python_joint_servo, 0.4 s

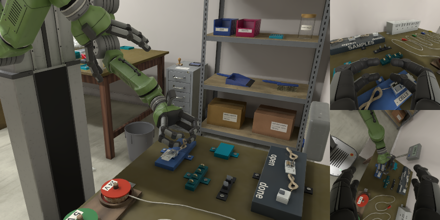R joints 4 -55 62 124 99 -145 40, 311 -59 300, 23 60 -77, 73 41 54, 126, tips 18 -74 147, 18 74 147, -18 74 147, -18 -74 147. L joints -18 -35 21 89 61 -12 33, 462 31 65, 83 -43 -35, -46 -89 0, 20, tips 18 18 131, 18 -18 131, -18 -18 131, -18 18 131. Torso joints 772. Base. Camera 765 -591 439, -48 79 -38, 85 52 0
right.servo_j([0.071, -0.957, 1.089, 2.157, 1.732, -2.534, 0.692])
right.gripper.move(0.126)
right.move_thumb(0.018, -0.074, 0.147)
right.move_index(0.018, 0.074, 0.147)
right.move_middle(-0.018, 0.074, 0.147)
right.move_ring(-0.018, -0.074, 0.147)
left.servo_j([-0.319, -0.611, 0.367, 1.548, 1.058, -0.210, 0.570])
left.gripper.move(0.020)
left.move_thumb(0.018, 0.018, 0.131)
left.move_index(0.018, -0.018, 0.131)
left.move_middle(-0.018, -0.018, 0.131)
left.move_ring(-0.018, 0.018, 0.131)
torso.move(0.772)
base.move(0.000, 0.000, 0.000)

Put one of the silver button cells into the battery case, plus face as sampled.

left.servo_j([-0.475, -0.928, 1.100, 0.957, 0.800, 0.141, 0.743])
